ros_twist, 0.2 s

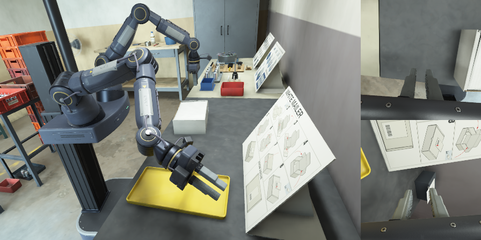R 630 -580 138, 81 -41 -41, 41 -8 91, 30. L 553 267 147, 0 0 -100, -14 -99 0, 16. Base. Camera 609 -971 541, -12 88 -46, 99 9 -9

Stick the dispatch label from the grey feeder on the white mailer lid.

right_twist: {linear: {x: 0.000, y: 0.000, z: 0.000}, angular: {x: 0.00, y: 0.00, z: 0.00}}
right_gripper: {position: 0.030}
left_twist: {linear: {x: 0.006, y: 0.012, z: 0.001}, angular: {x: -0.01, y: 0.01, z: 0.16}}
left_gripper: {position: 0.016}
cmd_vel: {linear: {x: 0.000, y: 0.000}, angular: {z: 0.00}}
